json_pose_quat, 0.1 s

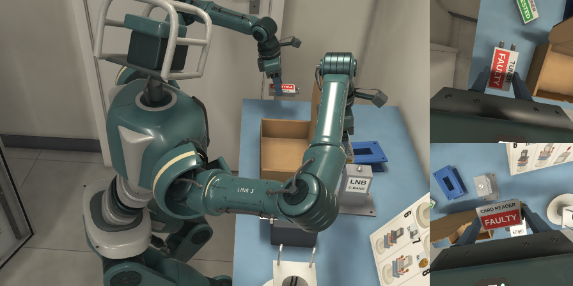R 391 -265 254, 17 -7 -98, -40 -92 -1, 90. L 475 183 120, 28 -12 -95, -42 -91 0, 47. Base. Camera -164 -920 935, 27 72 -64, 94 -35 1
{"right": {"position": [0.391, -0.265, 0.254], "rotation": [0.015, 0.974, -0.205, 0.091], "gripper": 0.090}, "left": {"position": [0.475, 0.183, 0.120], "rotation": [0.031, 0.966, -0.210, 0.150], "gripper": 0.047}, "base": [0.000, 0.000, 0.000]}

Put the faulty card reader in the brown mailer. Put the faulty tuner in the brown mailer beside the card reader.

{"right": {"position": [0.344, -0.231, 0.242], "rotation": [0.015, 0.974, -0.208, 0.087], "gripper": 0.084}, "left": {"position": [0.457, 0.181, 0.120], "rotation": [0.032, 0.966, -0.210, 0.148], "gripper": 0.041}}
